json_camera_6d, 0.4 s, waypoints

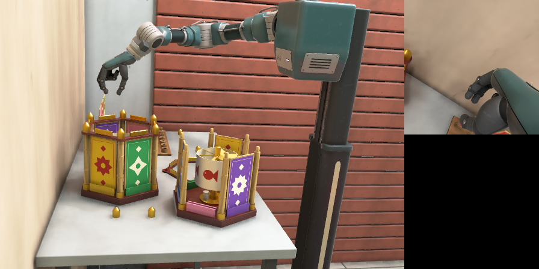R -302 -149 1361, -16 95 29, -98 -10 -19, 26, tips 15 26 124, 23 67 125, 6 67 125, -10 40 66, -21 39 59. Base. Camera 514, 7 -96 -28
{"arm": {"position": [-0.302, -0.149, 1.361], "rotation": [0.148, 0.308, -0.940, -0.977, -0.105, -0.188], "gripper": 0.026, "thumb": [0.015, 0.026, 0.124], "index": [0.023, 0.067, 0.125], "middle": [0.006, 0.067, 0.125], "ring": [-0.010, 0.040, 0.066], "little": [-0.021, 0.039, 0.059]}, "base": [0.000, 0.000, 0.000]}

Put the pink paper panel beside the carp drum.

{"arm": {"position": [-0.371, -0.135, 1.484], "rotation": [0.156, 0.297, -0.942, -0.976, -0.102, -0.194], "gripper": 0.026, "thumb": [0.015, 0.025, 0.124], "index": [0.023, 0.067, 0.125], "middle": [0.006, 0.068, 0.125], "ring": [-0.010, 0.040, 0.065], "little": [-0.022, 0.039, 0.059]}, "base": [0.000, 0.000, 0.000]}
